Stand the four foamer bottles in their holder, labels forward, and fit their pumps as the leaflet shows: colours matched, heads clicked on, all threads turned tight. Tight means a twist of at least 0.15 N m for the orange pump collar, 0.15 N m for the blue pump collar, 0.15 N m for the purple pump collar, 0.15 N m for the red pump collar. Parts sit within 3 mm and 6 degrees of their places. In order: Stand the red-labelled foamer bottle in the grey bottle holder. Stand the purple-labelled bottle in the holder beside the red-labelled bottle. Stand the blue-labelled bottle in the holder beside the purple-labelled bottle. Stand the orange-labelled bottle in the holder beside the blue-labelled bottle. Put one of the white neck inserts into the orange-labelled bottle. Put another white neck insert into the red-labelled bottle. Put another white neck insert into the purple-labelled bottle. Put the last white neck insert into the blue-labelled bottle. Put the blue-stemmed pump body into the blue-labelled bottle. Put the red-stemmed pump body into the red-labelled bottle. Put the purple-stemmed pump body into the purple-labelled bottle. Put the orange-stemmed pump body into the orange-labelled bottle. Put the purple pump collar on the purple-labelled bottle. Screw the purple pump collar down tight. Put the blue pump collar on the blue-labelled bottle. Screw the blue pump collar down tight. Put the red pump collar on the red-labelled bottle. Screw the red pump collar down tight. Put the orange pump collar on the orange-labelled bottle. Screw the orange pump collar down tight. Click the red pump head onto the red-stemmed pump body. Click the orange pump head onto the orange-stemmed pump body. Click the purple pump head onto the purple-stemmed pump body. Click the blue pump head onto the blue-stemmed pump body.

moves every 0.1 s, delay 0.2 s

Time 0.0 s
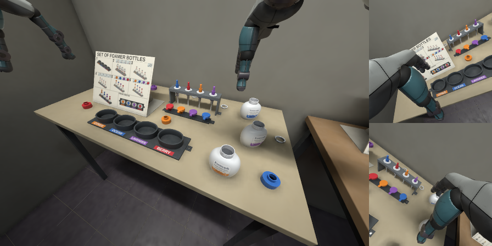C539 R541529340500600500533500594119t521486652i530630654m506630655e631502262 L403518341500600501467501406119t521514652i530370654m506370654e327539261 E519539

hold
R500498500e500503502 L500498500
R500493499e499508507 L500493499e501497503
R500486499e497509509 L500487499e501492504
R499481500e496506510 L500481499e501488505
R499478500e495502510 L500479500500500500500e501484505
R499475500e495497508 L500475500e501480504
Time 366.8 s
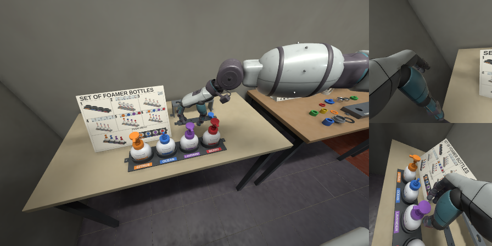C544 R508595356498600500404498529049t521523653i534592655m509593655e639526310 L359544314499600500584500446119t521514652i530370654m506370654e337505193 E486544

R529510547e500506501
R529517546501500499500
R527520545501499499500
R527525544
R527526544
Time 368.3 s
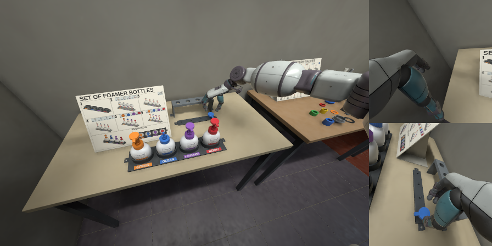C544 R545623414499600500404499526049t521523653i534592655m509593655e630543319 L359544314499600500584500446119t521514652i530370654m506370654e337505193 E486544

hold
hold
R500501500
hold
hold
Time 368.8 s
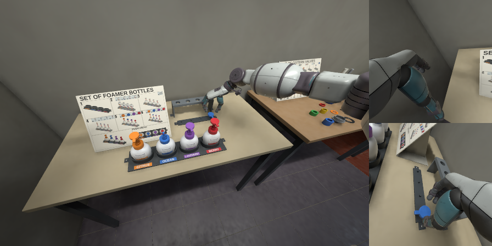C544 R545625414499600501404499527049t521523653i534592655m509593655e629544319 L359544314499600500584500446119t521514652i530370654m506370654e337505193 E486544

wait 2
R500503500
R500507500
R500513500
R500516500
R500516500
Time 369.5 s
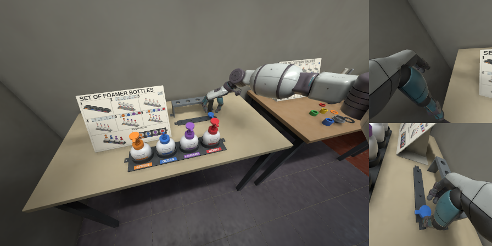C544 R545626414500600501404499527049t521523653i534592655m509593655e629544319 L359544314499600500584500446119t521514652i530370654m506370654e337505193 E486544

R500513500t500502500i500497500m500498500
R500510500t500501500i500499500m500499500
R500507500t501509499i500495499m499496499
Rt500501500i500498500m500499500
Rt500502500i500498500m500498500
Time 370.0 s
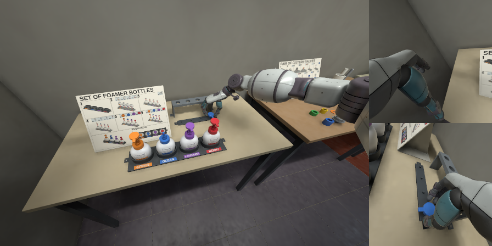C544 R545633414500600501404499527046t521525653i534591655m509592655e628548320 L359544314499600500584500446119t521514652i530370654m506370654e337505193 E486544

Rt501511498i499494499m500495499
Rt502523495i499488498m499489497
Rt503532490i498484496m499485495
Rt503530491
R499500500t503532490i498483496m500486496
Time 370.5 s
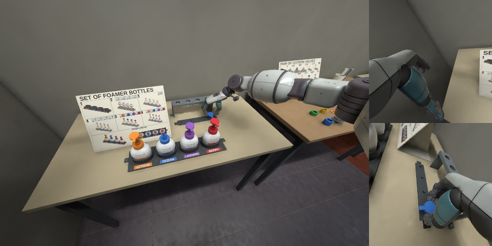C544 R545634415500600501404499527035t522531652i533586654m509586653e628548320 L359544314499600500584500446119t521514652i530370654m506370654e337505193 E486544

Ri498483495
hold
hold
R499496500e500495500
R499490500e501493500
